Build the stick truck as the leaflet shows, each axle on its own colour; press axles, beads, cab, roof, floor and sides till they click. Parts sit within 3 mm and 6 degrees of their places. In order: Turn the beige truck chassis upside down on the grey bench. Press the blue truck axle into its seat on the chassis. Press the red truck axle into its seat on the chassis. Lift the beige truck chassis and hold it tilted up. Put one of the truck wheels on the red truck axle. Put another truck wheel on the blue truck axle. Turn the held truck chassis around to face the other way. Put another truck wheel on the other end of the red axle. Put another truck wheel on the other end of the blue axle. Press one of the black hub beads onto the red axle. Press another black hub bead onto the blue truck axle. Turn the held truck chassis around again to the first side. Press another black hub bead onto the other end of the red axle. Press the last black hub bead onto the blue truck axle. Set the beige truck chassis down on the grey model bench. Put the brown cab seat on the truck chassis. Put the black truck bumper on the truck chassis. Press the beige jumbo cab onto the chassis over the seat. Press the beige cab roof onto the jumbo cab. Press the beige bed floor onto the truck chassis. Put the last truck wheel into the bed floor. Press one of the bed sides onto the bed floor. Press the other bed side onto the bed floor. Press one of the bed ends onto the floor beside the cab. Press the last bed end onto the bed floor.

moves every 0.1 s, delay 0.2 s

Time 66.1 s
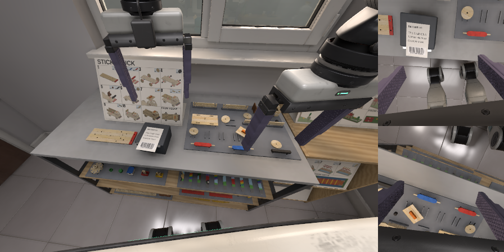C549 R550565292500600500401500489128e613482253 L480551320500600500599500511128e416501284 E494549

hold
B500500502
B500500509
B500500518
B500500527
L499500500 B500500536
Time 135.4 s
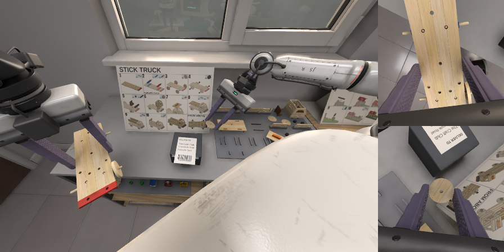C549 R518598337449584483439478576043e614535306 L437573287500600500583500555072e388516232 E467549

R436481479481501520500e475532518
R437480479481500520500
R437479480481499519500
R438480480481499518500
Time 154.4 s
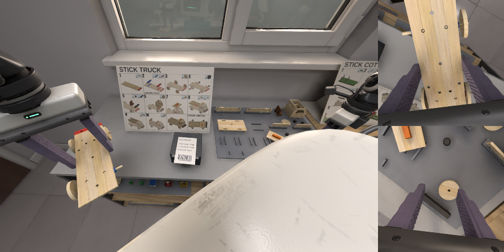C549 R631612326497600498587503550056e613490278 L438573287501600500416500445072e393500228 E467549

R502512500
R500507500
hold
hold
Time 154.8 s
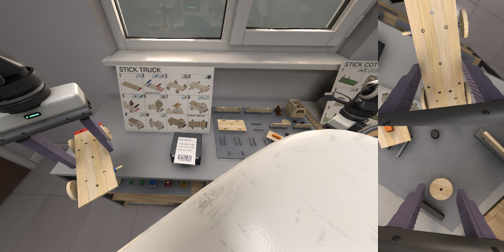C549 R634617326500600500588500548056e615493281 L438573287501600500416500445072e393500228 E467549

hold
R500502500
R500505500
R500508500500501500500
R500509500
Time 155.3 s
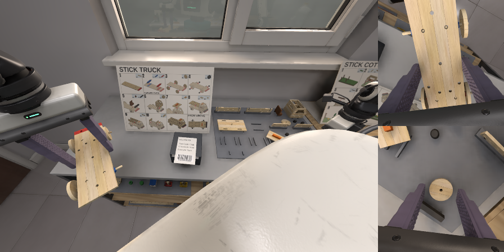C549 R634618326500600500588500548056e615493281 L438573287501600500416500445072e393500228 E467549

R500508500
R500505501
hold
R500501500
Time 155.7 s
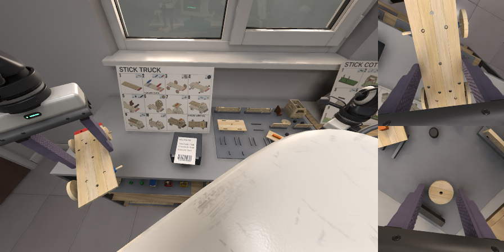C549 R634622326500600500588500547056e615495283 L438573287501600500416500445072e393500228 E467549

R500501500500500500460
R500500500500500500460
R500500500500500500460
hold
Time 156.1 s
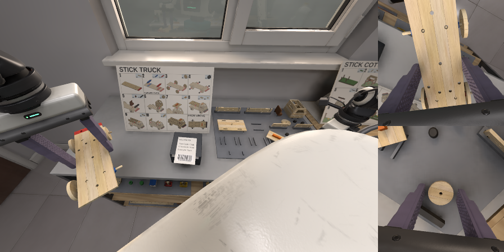C549 R634622326500600500588500547056e616496283 L438573287501600500416500445072e393500228 E467549

R499500500500500500460
R499500500500500500490
R500500500500500500490
R501500500500500500490
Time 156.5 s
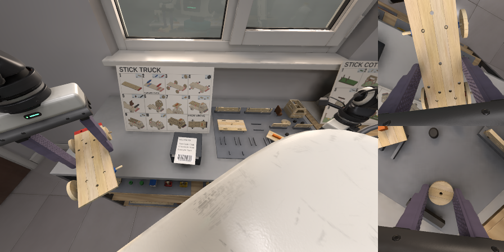C549 R634622326500600500588500547043e615496283 L438573287501600500416500445072e393500228 E467549

hold
hold
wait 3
R499493500
R499486500
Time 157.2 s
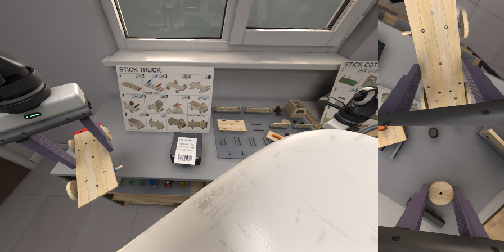C549 R634622326500600500588500547043e616496283 L438573287501600500416500445072e393500228 E467549

R496480498500499501500
R489478497499497502500
R477482495497493505500
R464488491495489509500
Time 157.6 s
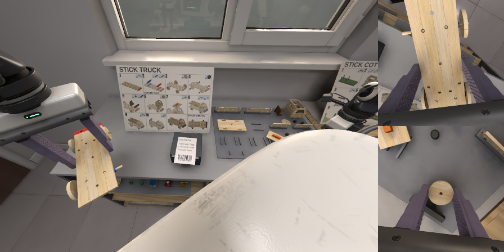C549 R633617326500600500588500548043e614492281 L438573287501600500416500445072e393500228 E467549

R450490488494486513500
R441489486493484515500
R437488486493483516500
R435487485494483517500
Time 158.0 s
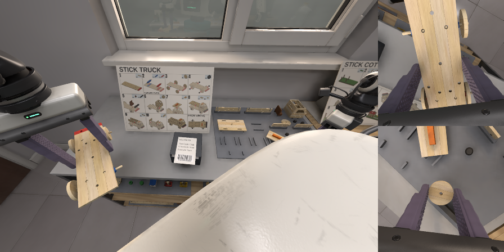C549 R618610322488599493579514560043e613489276 L438573287501600500416500445072e393500228 E467549

R435487485496483519500
R436487485497484520500
R436486485497485520500
R436486486498485520500
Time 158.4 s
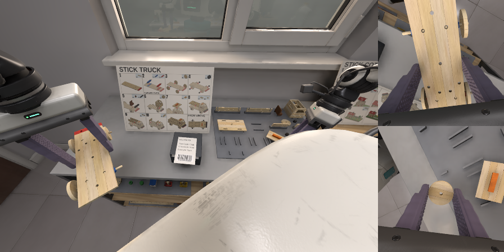C549 R590605315468592479554536576043e615491275 L438573287501600500416500445072e393500228 E467549

R436486486499485520500
R436485486500486521500
R437485486501487522500
R437485486502488522500
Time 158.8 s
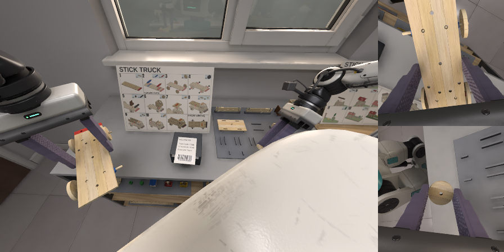C549 R562598309449579466522550584043e619499277 L438573287501600500416500445072e393500228 E467549

R437485486502489522500
R438484486503490522500
R438484487503491523500
R438484487504492523500
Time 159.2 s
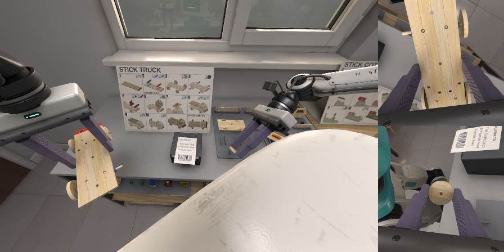C549 R534592302434560456488550586043e622512285 L438573287501600500416500445072e393500228 E467549

R438484488504494523500
R438484488505495524500
R438484488505496524500
R440485488505497524500
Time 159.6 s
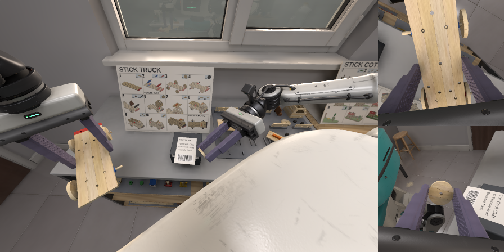C549 R506584296423538448461537585043e619528299 L438573287501600500416500445072e393500228 E467549

R443485489505498523500
R447487490505499520500
R455490490504500516500
R463494490503501511500
